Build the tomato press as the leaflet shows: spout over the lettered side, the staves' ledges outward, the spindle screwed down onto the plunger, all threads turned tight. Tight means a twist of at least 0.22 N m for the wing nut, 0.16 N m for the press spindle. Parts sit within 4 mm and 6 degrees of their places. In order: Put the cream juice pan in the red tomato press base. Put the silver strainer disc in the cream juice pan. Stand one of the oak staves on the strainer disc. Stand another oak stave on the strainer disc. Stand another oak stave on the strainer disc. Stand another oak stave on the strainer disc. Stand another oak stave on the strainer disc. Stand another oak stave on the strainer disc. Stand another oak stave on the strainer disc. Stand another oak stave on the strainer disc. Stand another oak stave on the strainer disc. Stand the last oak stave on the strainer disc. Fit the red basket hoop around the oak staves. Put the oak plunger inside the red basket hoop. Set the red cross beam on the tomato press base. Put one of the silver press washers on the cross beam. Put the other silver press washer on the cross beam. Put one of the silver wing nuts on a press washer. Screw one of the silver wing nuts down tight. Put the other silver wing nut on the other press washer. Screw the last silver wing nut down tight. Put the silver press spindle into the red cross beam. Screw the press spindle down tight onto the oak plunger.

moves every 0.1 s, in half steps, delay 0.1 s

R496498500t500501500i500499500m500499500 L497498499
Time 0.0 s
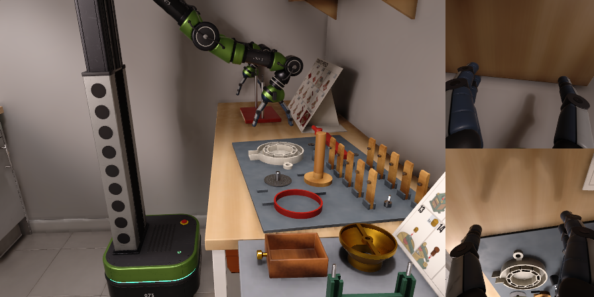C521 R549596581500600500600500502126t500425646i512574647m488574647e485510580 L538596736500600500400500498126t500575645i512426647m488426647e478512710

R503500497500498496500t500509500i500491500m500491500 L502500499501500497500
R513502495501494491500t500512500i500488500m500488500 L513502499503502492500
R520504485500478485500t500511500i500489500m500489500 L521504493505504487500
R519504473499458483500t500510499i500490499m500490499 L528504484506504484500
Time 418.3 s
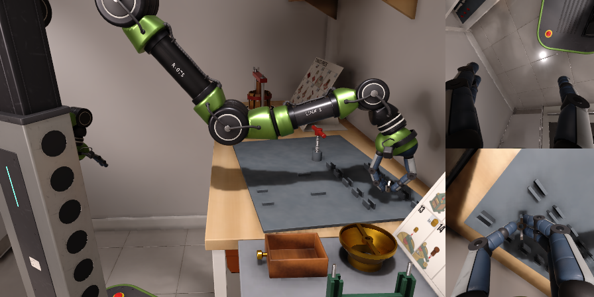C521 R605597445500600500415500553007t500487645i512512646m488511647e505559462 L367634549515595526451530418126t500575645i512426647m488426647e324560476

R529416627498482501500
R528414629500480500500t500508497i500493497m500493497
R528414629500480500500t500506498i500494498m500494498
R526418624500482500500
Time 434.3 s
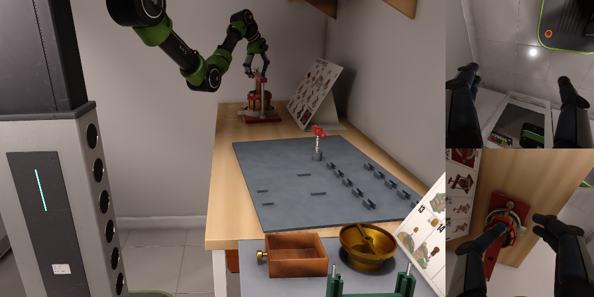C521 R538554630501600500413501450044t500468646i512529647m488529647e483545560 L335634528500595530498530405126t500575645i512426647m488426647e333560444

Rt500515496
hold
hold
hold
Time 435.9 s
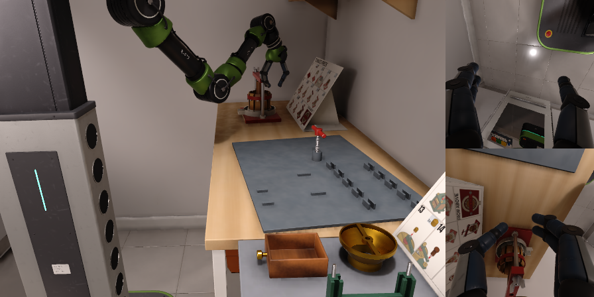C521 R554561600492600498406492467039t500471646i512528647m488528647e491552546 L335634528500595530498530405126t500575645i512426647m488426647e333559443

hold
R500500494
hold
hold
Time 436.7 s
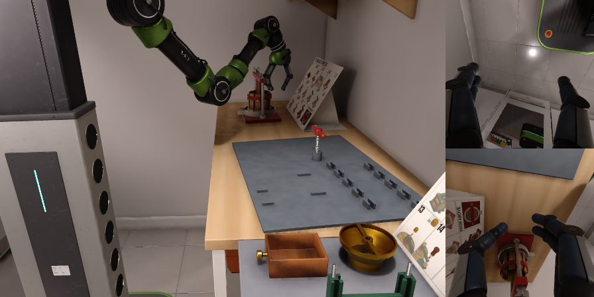C521 R556563593491600496405490469040t500471646i512528647m488528647e493553538 L336634524500596529499529404126t500575645i512426647m488426647e335559438

B452479502
B445477502
B442476502
B443476502
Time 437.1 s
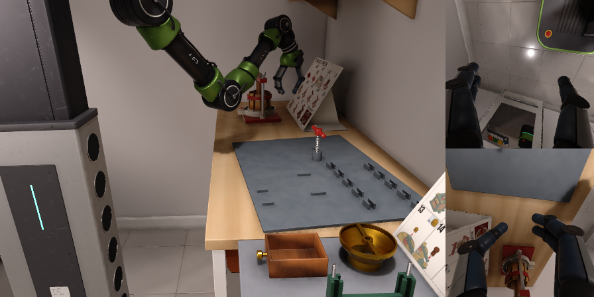C521 R565563573491600497406490469040t500471646i512528647m488528647e500553523 L344633503500595530499530405126t500575645i512426647m488426647e342559422

B448477502
B456481501
B466485501
B479491501
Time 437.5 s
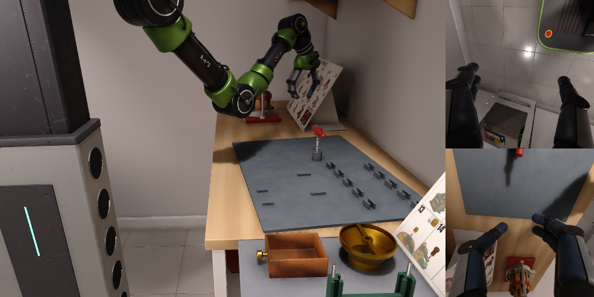C521 R574563551491600497406490468040t500471646i512528647m488528647e510553498 L354633480500595530499530405126t500575645i512426647m488426647e353560397

B491496501
hold
hold
hold
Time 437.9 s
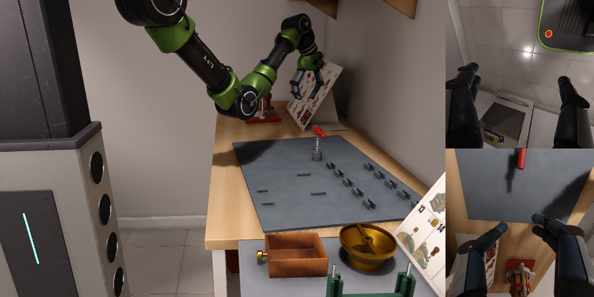C521 R573563550491600497406490468040t500471646i512528647m488528647e511553496 L354634479500595530500530405126t500575645i512426647m488426647e354560394

hold
hold
hold
hold
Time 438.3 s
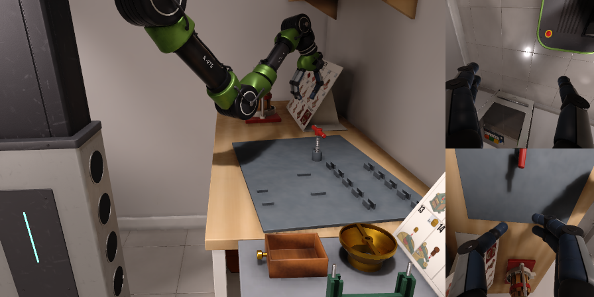C521 R574563550491600497406490468040t500471646i512528647m488528647e511553496 L355634479500595530500530405126t500575645i512426647m488426647e354559394

hold
hold
hold
hold
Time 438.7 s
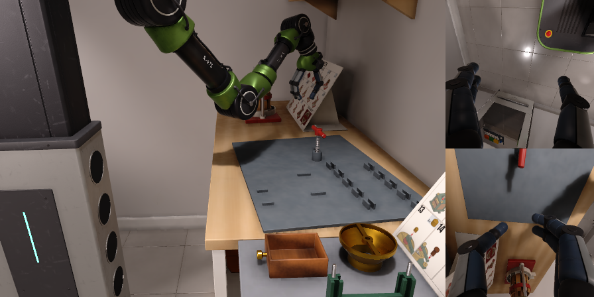C521 R574563550491600497406490468040t500471646i512528647m488528647e511553496 L354634479500595530500530405126t500575645i512426647m488426647e354560394

R500498494
R500504478501504502500
R503512455499508503500
R510524416498516505500
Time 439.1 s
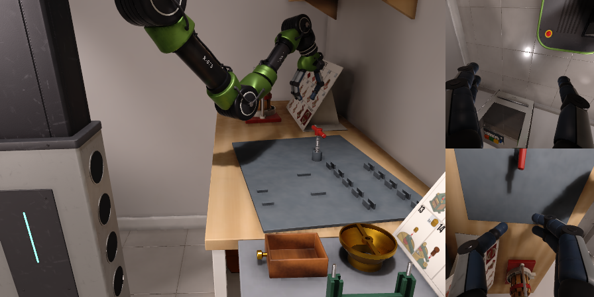C521 R574564547490599497405489470040t500471646i512528647m488528647e511554494 L354634479500595530500530405126t500575645i512426647m488426647e354560394

R515534381499522507500
R516542357498526510500
R515544355498526512500
R511536381498520510500
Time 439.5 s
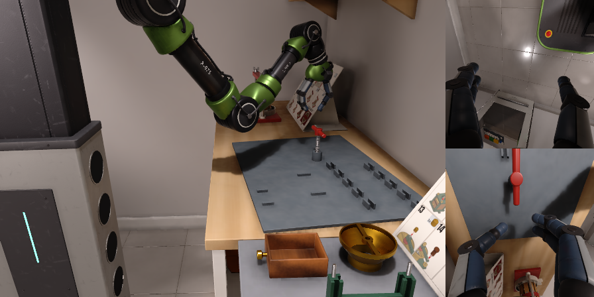C521 R577571526484599498403484483040t500471646i512528647m488528647e510561483 L355634479500595530500530405126t500575645i512426647m488426647e354559394

R505526413499514507500
R501512452497508503500
hold
hold
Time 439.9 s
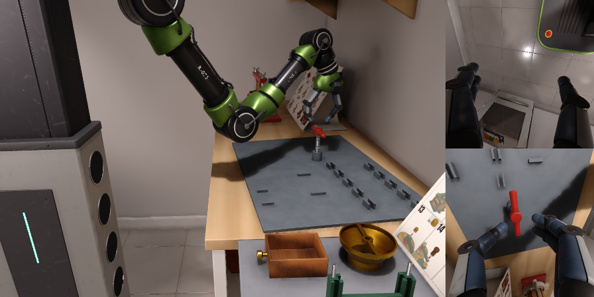C521 R578574514481598498402481490040t500471646i512528647m488528647e509563477 L354634479500595530500530405126t500575645i512426647m488426647e354560394

hold
hold
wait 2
R499510498
R502524499
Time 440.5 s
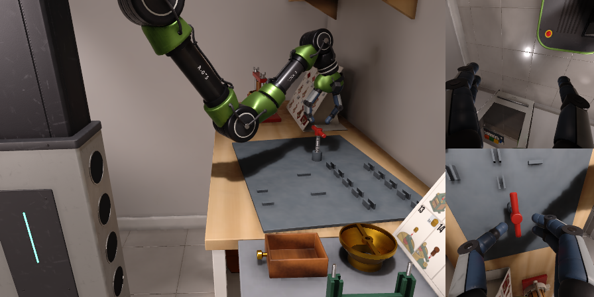C521 R578574514481598498402481490040t500471646i512528647m488528647e509563477 L355634479500595530500530405126t500575645i512426647m488426647e354560394

R502542499
R500550500502500499500
R499544498
R499530498
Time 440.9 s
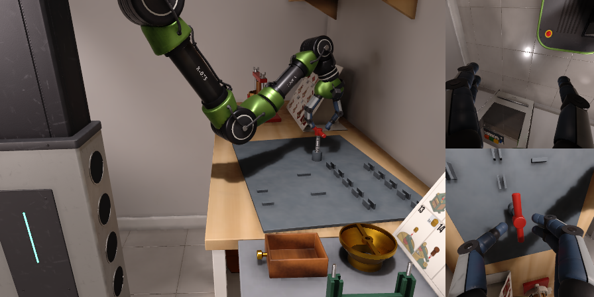C521 R579580514481598498402481490040t500471646i512528647m488528647e507565476 L355634479500595530500530405126t500575645i512426647m488426647e354560394

R497516499
R497506499
hold
hold
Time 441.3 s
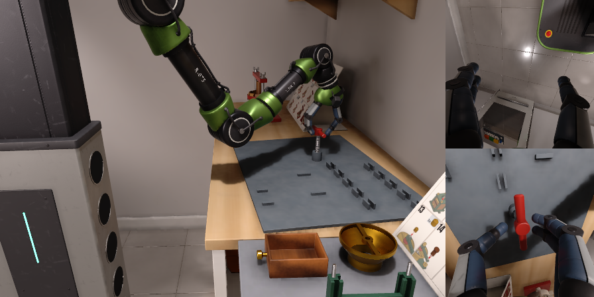C521 R579585514481598498402481490040t500471646i512528647m488528647e506566475 L354634479500595530500530405126t500575645i512426647m488426647e354560394

Rt500504500i500496500m500495500
Rt500505500i500495500
Rt500505500i500495500m500495500
Rt500505500i500495500m500495500
Rt500505500i500495500m500495500
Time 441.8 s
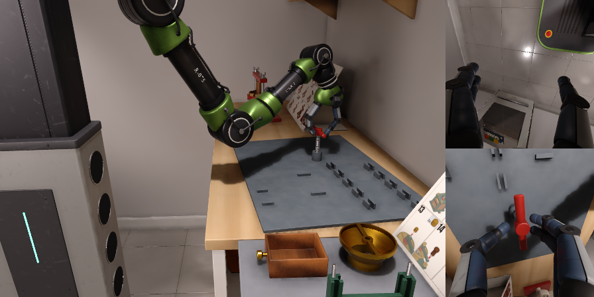C521 R579585514481598498402481490031t500475646i512524647m488524647e506566475 L355634479500595530500530405126t500575645i512426647m488426647e354560394

Rt500505500i500495500m500495500
Rt500505500i500495500m500495500
Rt500505500i500495500m500495500
Rt500505500i500495500m500494500
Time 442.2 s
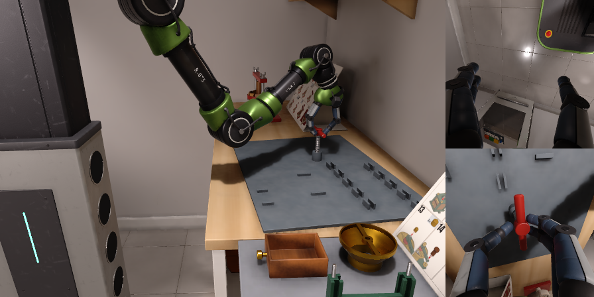C521 R579585514481598498402481490019t500482646i512518647m488518647e506566475 L355634479500595530500530405126t500575645i512426647m488426647e354560394

Rt500501500i500499500m500499500
Rt500508496i500494497m500493497
Rt500516492i500488495m500487494
R497496499t500522489i500484493m500483492
R497488499t500520491
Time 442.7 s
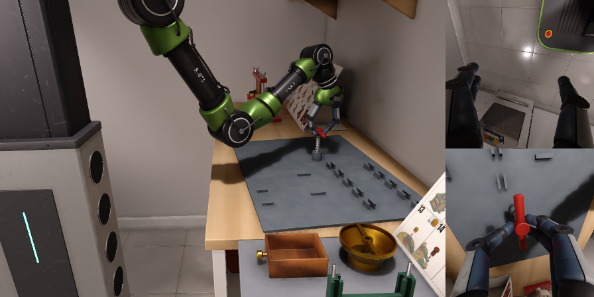C521 R579585514481598498402481490015t500484645i512516646m488516647e506566475 L355634479500595530500530405126t500575645i512426647m488426647e354560394

R497478499
R498462501m500484494
R498448505
R497434523500494500500
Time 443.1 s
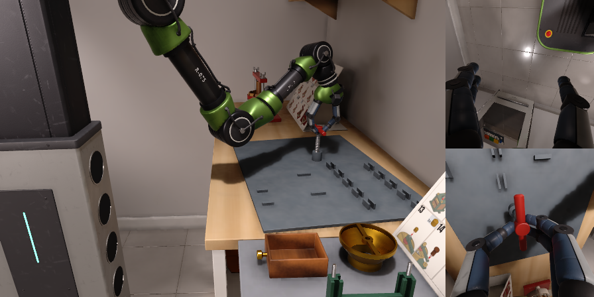C521 R579581515482598499402482490014t500484644i512515646m488515646e507565476 L355634479500595530500530405126t500575645i512426647m488426647e354560394

R495428545500488500500
R490422580500480500500
R488422605500476500500
R483422620500472500500
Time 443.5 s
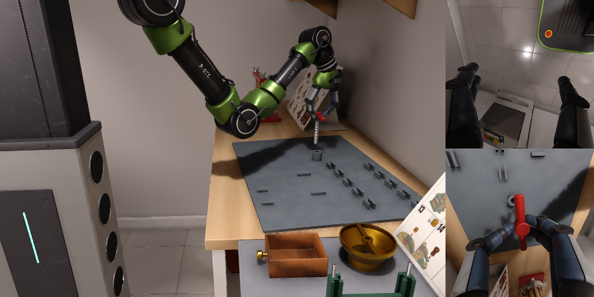C521 R578571521482598497403481484014t500484644i512515646m488515646e511561481 L355634479500595530500530405126t500575645i512426647m488426647e354560394

R482428618500472500500
R484440596501478502500
R488456566501484502500
R492474534
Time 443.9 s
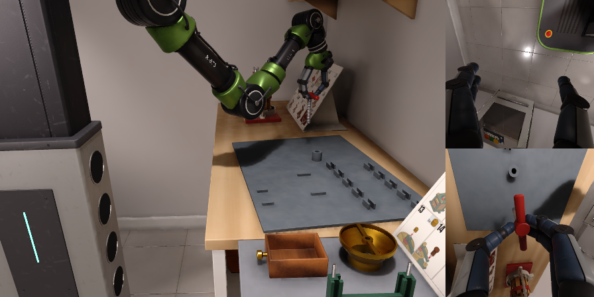C521 R576558543482598494407481468014t500484644i512515646m488515646e516549496 L355634479500595530500530405126t500575645i512426647m488426647e354560394

R496486512502496499500
hold
hold
hold
